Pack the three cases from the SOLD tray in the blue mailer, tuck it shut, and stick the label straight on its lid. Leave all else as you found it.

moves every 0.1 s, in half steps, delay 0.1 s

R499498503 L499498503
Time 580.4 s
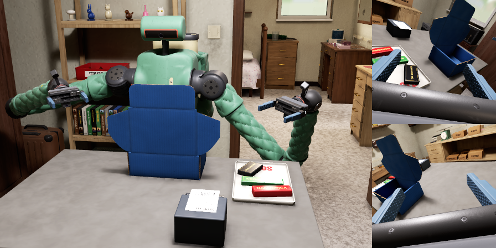C517 R393586592547507412412505453110e284624725 L575594574420507441441486579110e622693678

B496501506
B485502520
B472502537
B462503551
B457503558
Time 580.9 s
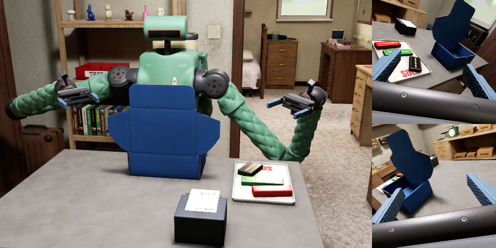C517 R408586593554507416416505446110e287624719 L590594591425507435434486574110e627693693

L503498501 B458503557
B462503552
B472503538
B485502521
L497498497
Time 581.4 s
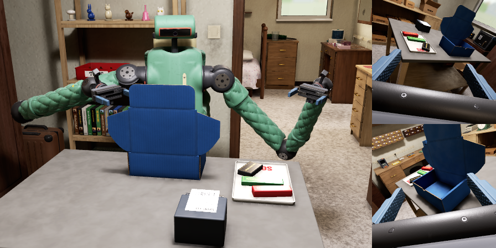C517 R441586602568507427427505432110e300624702 L621594632437507422422486561110e638693742

hold
hold
hold
hold
hold
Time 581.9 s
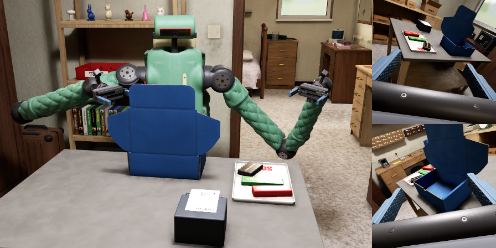C517 R441586602568507427427505432110e301624701 L621594632438507422422486561110e639693745

hold
hold
hold
R494494472519502493460 L476502476510508498460
R491492442539504484460 L450508448522516494460
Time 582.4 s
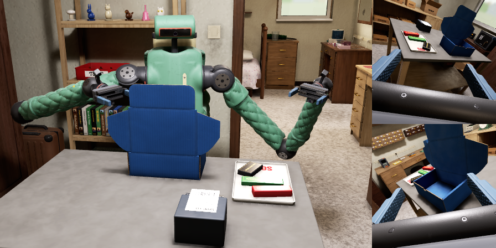C517 R440586601568508427427507432110e301624702 L620594631437508423423485562110e639693744

R491492427548504480460 L437512430529520491460
R491492427550506479500 L432512425530522488500
R489490428551508481460 L429508423528522489481
R489490433549508482470 L431506426529518491500
R488490441543510482500 L440506433524514491500e544410429
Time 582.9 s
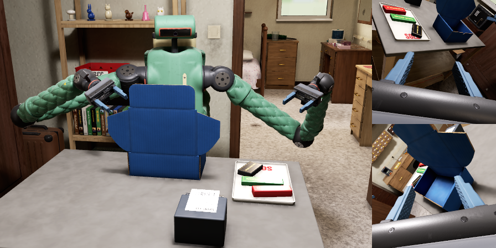C517 R438585580568529432429549449070e308624685 L602598611425532442434474571068e657671732

R489490448539510484500 L447502438520510491500e539410436
R491490451537510485500 L450502439519508493500e530416436
R492490455535510486500 L456502443516506492500
R493492457535510486500 L455502441515504493500e487472409
R492492455537510485500 L453500436515502493500e455510384
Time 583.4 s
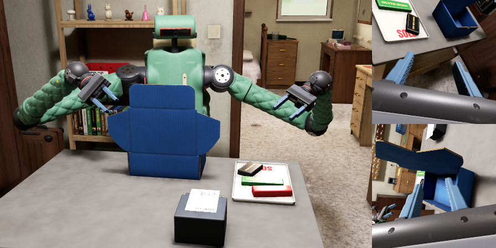C517 R436583566567543440434572478040e316623671 L589600593423547456438465570068e666648715

R493492451541514483500 L445504424515500491500e443512372
R493492452544516482500 L440506418514496487500e446492379
R494490459546518481500 L437510417511492482500e449480389
R495490469546522481500 L439516420508492479500e448478398
R498492481544524482500 L438524423503492474500e447478405
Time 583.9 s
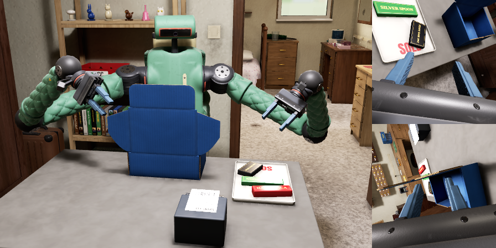C517 R435581553568555451448583520040e325619659 L573603571431562462432464564068e654646685

R500496491544524482500 L438536427499492465500e446480412
R502498499545526483500 L435546431496492458500
R500500504545526483500 L442548441493492457500
R498498505545528483500 L452546454492494459500
R495500504544526486500 L469534470493496470500
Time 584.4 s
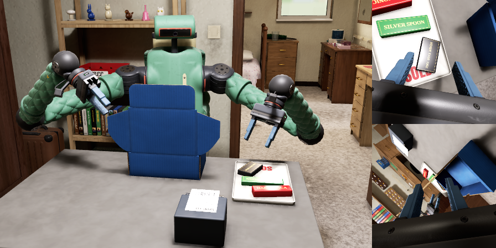C517 R435582551567563460471571564040e329616653 L557615552458580457420490559068e642640663

R497500503547526487500 L485516487495498485500
R497500499548526489500
R497500497549526491500
R493500494547526492500
R494500492547524492500
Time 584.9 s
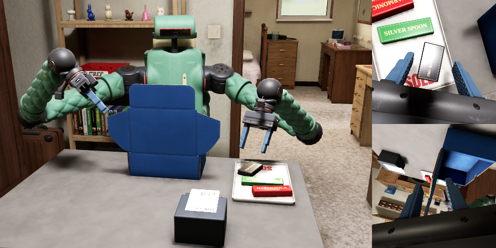C517 R434583550565571474498536593040e333612649 L554618549468583455419500559068e638638659

R495500494545524492500 L499496503
R495500494541522494500
R496496495531516496500e518490483
hold
R499498503
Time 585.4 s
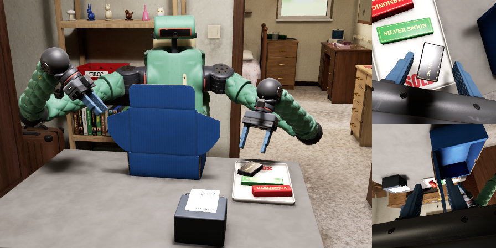C517 R432583548566574488517500598040e337608644 L554618549467583455419500559068e638638659

R499498503500500500500
hold
hold
hold
R502494504 L501496502
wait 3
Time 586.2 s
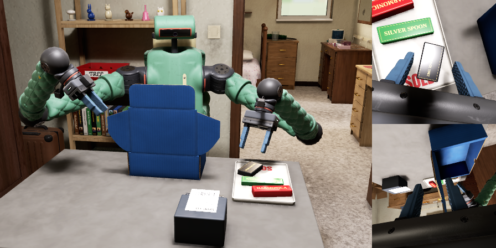C517 R432583548566574488517500598040e337608644 L554618549467583455419500559068e638638659

L498520496
L498546490
L498556490500502500500
L499550494
L499546498
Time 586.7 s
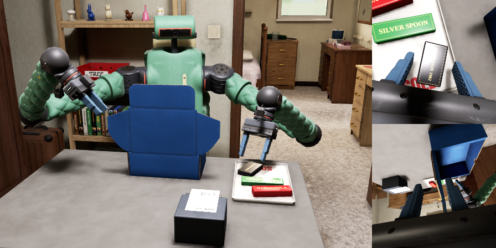C517 R432583548566574488517500598040e337608644 L554626547467583455419500559068e638641660

R500496504 L500538500
L499522503
L499504503
hold
hold
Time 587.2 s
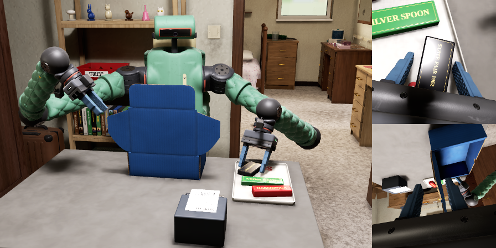C517 R432583548566574488517500598040e337608644 L554635547467583455419500559068e638645663

hold
hold
L501496502
hold
hold
L501496502500500500477
hold
L499496503
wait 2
L501496502500500500493
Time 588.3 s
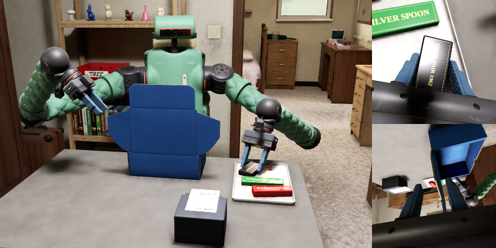C517 R432583548566574488517500598040e337608644 L554635547467583455419500559051e638645663

L501496502500500500504
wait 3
L499478503
L496446502
L486428504500504500500
L473432508501514497500
L459440510503522497500e464478455
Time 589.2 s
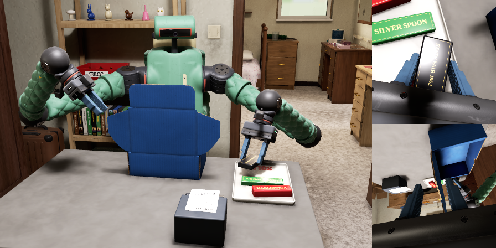C517 R432583548566574488517500598040e337608644 L553626547467583456420500560051e637641659

L447442514505530496500e454478449
L437450516504534494500
L427458518503534497500
L425468519504532498500
L431478517502534499500
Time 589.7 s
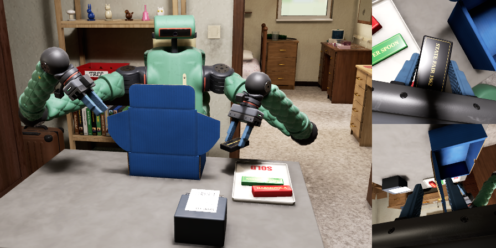C517 R432583548566574488517500598040e337608644 L537612550460586469440501580051e628634647

L431486517502534499500
L424490517502534499500
L421494519500536500500
L421496519501536502500e438508465
L419496520500536504500e433510465
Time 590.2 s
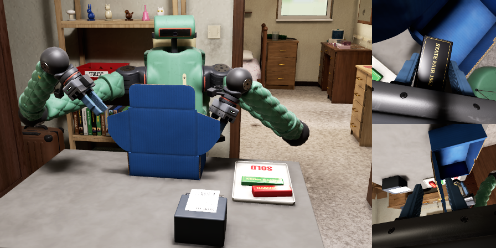C517 R432583548566574488517500598040e337608644 L516609554453587485469500595051e615631638

L417496521500536504500e432510468
L425498519500534504500
L431502517499532507500
L437508516499532507500
L445516514499528507500
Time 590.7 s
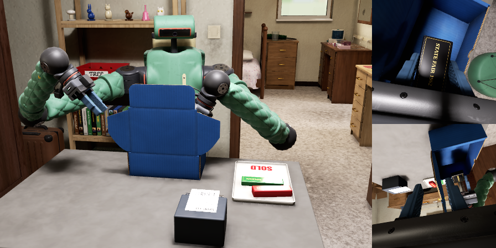C517 R432583548566574488517500598040e337608644 L494610559447585501502499600051e600633630

L457536511501520506500
L469566510
L481580507
L493578503e492550517
L501562502e496540515
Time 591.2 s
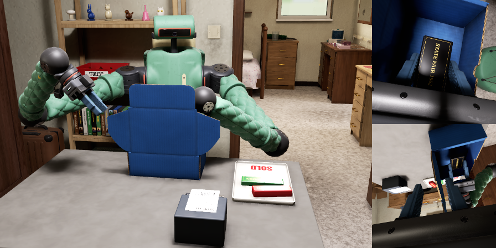C517 R432583548566574488517500598040e337608644 L483624561445583510517500599051e593641630

L502546504e497530512
L503526503
hold
L503498501
hold
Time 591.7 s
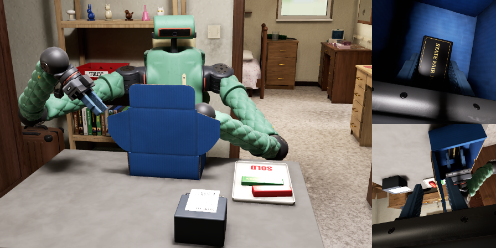C517 R432583548566574488517500598040e337608644 L483635562445583510517500599051e594647633

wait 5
L503496503500500500516
hold
hold
hold
L501496502
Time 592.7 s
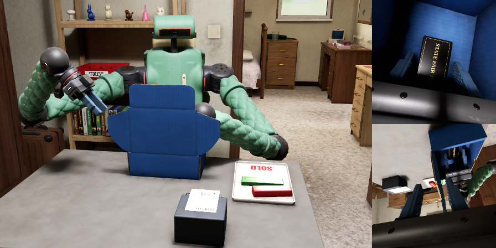C517 R432583548566574488517500598040e337608644 L483635562445583510517500599067e594647633

hold
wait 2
L503478501
L503444501
L505414502
L513398500
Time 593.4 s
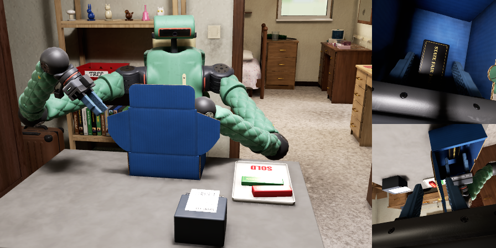C517 R432583548566574488517500598040e337608644 L483627561445583510517500599067e594644632

L539408498
L571436491e544448500
L595462487e566456514
L606480486
L608492485
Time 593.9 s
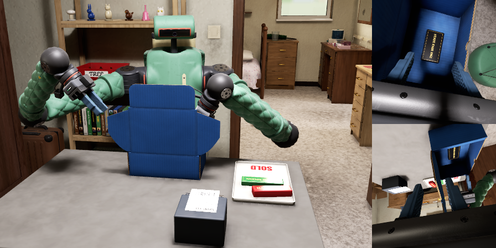C517 R432583548566574488517500598040e337608644 L500610559445583510517500599067e603630631

L607496484e562480529
L604498483e564468528
L604498478e551474525
L601502466e530488517
L600506454e514490507
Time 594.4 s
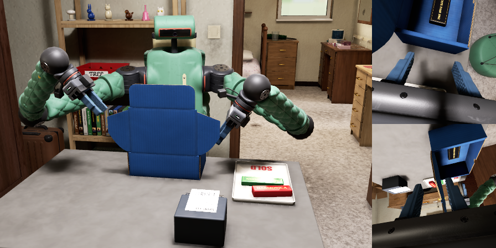C517 R432583548566574488518500598040e337608644 L529610553445583510517500599067e621624639

L588512446e498492496
L578514435
L576518427
L571520425
L563518431
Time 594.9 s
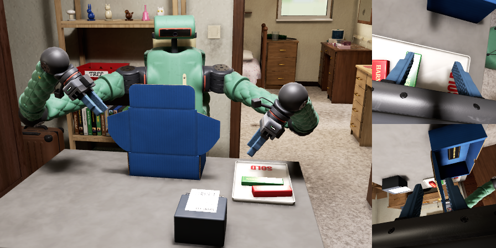C517 R432583548566574488517500598040e337608644 L552614536445583510517499599067e623620639

L554516440
L536510459
L514502483
hold
hold
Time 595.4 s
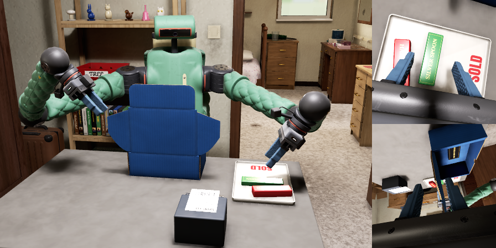C517 R432583548566574488517500598040e337608644 L562618524445583510517499599067e618615635

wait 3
L499498503
hold
L499498503
hold
hold
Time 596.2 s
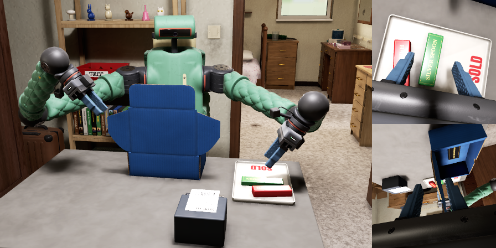C517 R432583548566574488517500598040e337608644 L562618524445583510517500599067e618615635

L493514503498500501493
L485530505
L485542507500500500500
L487540506
L491540504
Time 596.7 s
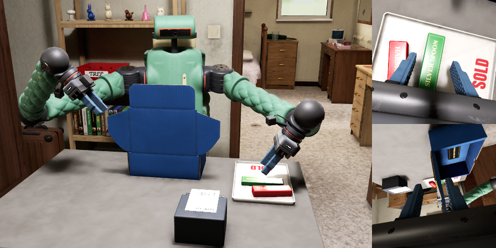C517 R432583548566574488517500598040e337608644 L559625525445583509517500599060e619619636

L495538504
L497534503
L499528503
L501516502
hold
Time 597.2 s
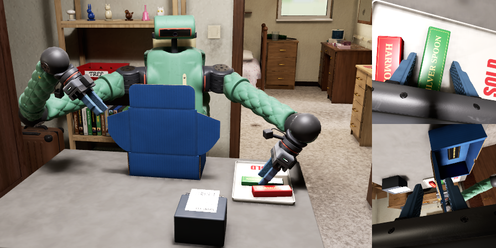C517 R432583548566574488517500598040e337608644 L558635525445583509517500599060e619624638

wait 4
L502496504
hold
hold
hold
L499496503500500500473
hold
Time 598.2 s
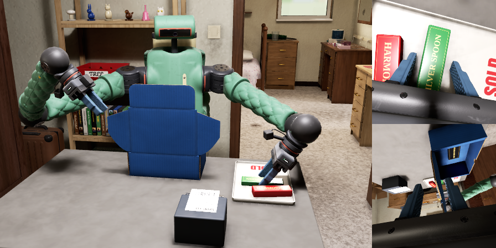C517 R432583548566574488517500598040e337608644 L558635525445583509517500599060e619624638

hold
L501496502
hold
hold
L501496502500500500493
L501496502500500500504
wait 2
L498478505
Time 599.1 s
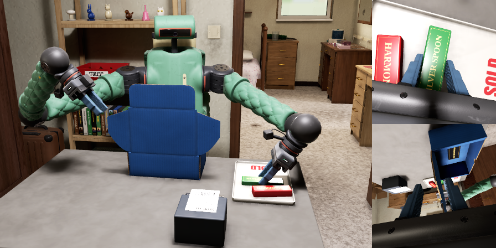C517 R432583548566574488517500598040e337608644 L558635525445583510517500599039e619624638

L497444508
L484424523
L463426548
L448440568
L443450577
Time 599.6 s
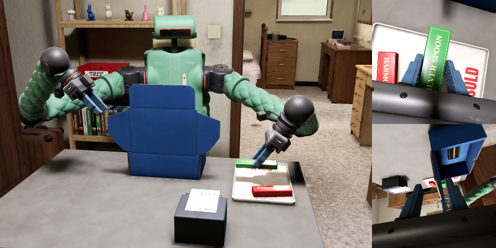C517 R432583548566574488517500598040e337608644 L552621532445583509517500599039e621620638

L438456580e503516505
L431462574e493516499
L418468566e481516491
L411474555
L403482543
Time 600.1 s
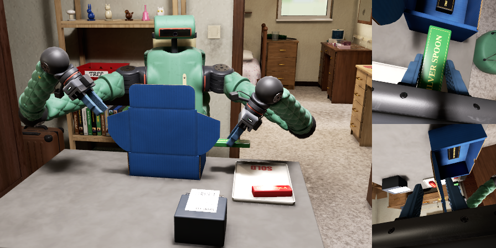C517 R432583548566574488517500598040e337608644 L532611551445583509517500599039e623623641

L398488532
L396492524
L393496521
L397500519
L397502519
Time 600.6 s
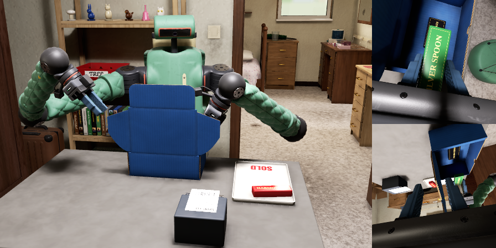C517 R432583548566574488517500598040e337608644 L504609558445583510517500599039e612624633

L405522520
L422548516
L451566509
L480572505
L497566503
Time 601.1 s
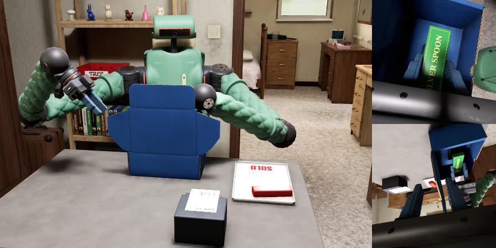C517 R432583548566574488517500598040e337608644 L483621561445583510517500599039e600629629

L503548503
L503528503
hold
hold
hold
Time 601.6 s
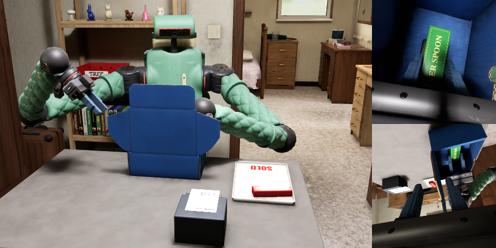C517 R432583548566574488517500598040e337608644 L483631562445583510517500599039e601636632

hold
hold
hold
L503496501
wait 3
L501496502500500500520
hold
hold
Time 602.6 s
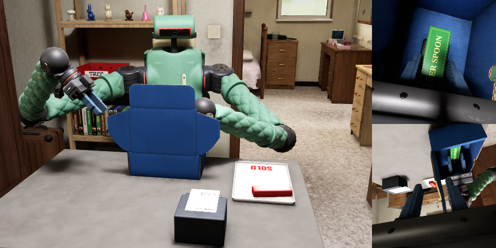C517 R432583548566574488517500598040e337608644 L483630562445583510517500599055e601635631

hold
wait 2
L503478503
L503446503e483484486
L511418499
L528408498
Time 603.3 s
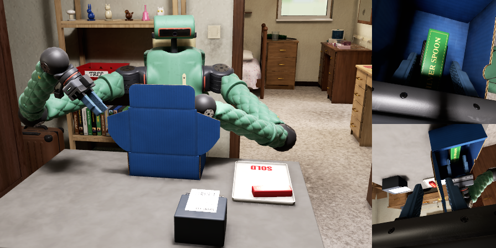C517 R432583548566574488517500598040e337608644 L483625562445583510517500599059e600633630

L555424494500498500500
L585452489500496500500
L603478485500494500500
L607490484500494500500
L604496483500494500500
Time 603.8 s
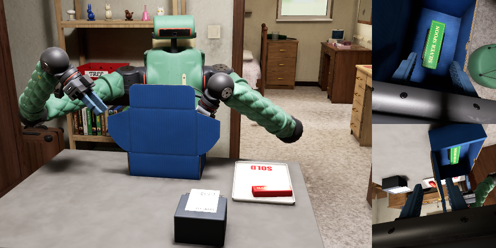C517 R432583548566574488517500598040e337608644 L501610559445583508514500599059e609625632

L604496483500494500500
L606496477500494500500
L602498468500494500500
L594502456500494500500
L588506442500494500500
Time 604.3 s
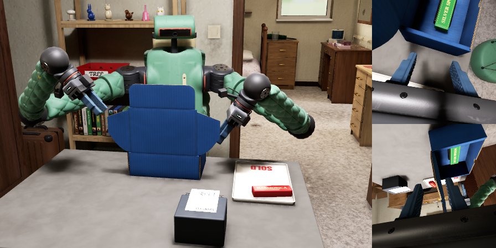C517 R432583548566574488518500598040e337608644 L528609552444583505508500600059e623623640

L578510431499494498500
L569512422497494499500
L562514414498494501500
L556514412500494500500
L555514413499494498500
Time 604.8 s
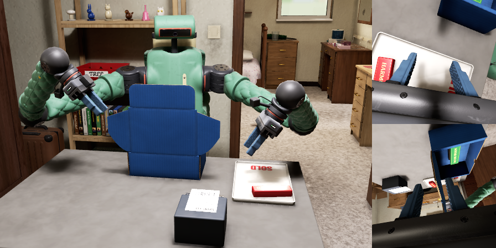C517 R432583548566574488517500598040e337608644 L550613532444583502503500600059e623619639

L556514412499492498500
L552512421
L543510436497496499500
L528506456497496499500
L509500482
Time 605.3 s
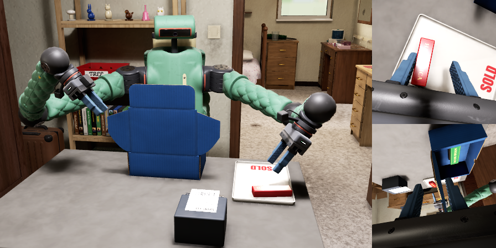C517 R432583548566574488517500598040e337608644 L564617510444583500498499600059e612610631

hold
hold
L501496502
L495510503
L483534501
